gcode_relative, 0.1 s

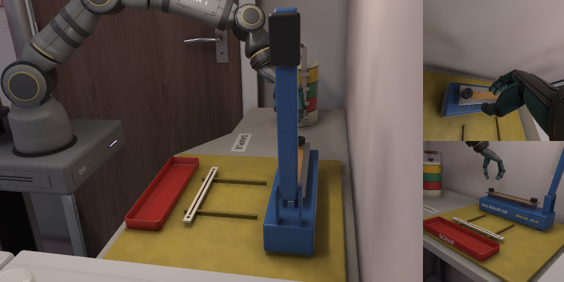R 632 53 171, -1 0 -100, 77 -63 -1, 29, tips 13 19 104, 18 60 105, 3 62 105. Base. Camera 716 -824 491, -26 89 -39, 97 25 -7

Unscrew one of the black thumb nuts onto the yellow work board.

G91 G1 X4.1 Y3.2 Z-6.0 A0.0 B0.0 C0.0 S32.7
M100 (thumb) -1.0 -4.9 1.3
M100 (index) 0.0 3.4 0.8
M100 (middle) 0.0 1.7 0.6
